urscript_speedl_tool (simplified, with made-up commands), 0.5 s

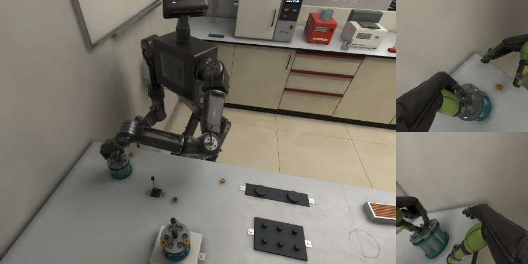R -334 768 737, -19 37 -91, -98 -16 14, 96, tips 15 -12 123, 21 106 124, 4 106 125, -13 107 122, -28 104 102. L -336 725 607, -2 100 0, 95 2 -30, 3, tips 15 -34 125, 16 -59 126, 7 -45 63, -10 -43 56, -22 -42 51. Base. Camera 824, 1 69 73, 100 -1 0

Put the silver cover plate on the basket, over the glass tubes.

right: speedl(in_tool([0.000, 0.000, 0.000, 0.00, 0.00, 0.00]), a=5)
right: rq_move(0)
right: set_thumb([0.000, 0.000, 0.000])
right: set_index([0.000, 0.000, 0.000])
right: set_middle([0.000, 0.000, 0.000])
right: set_ring([0.000, 0.000, 0.000])
right: set_little([0.000, 0.000, 0.000])
left: speedl(in_tool([0.000, 0.000, 0.000, 0.00, 0.00, 0.00]), a=5)
left: rq_move(202)
left: set_thumb([0.000, 0.019, 0.000])
left: set_index([-0.002, -0.020, 0.000])
left: set_middle([0.000, -0.001, 0.014])
left: set_ring([0.000, 0.003, 0.010])
left: set_little([-0.002, 0.001, 0.007])
set_base([0.000, 0.000, 0.000])
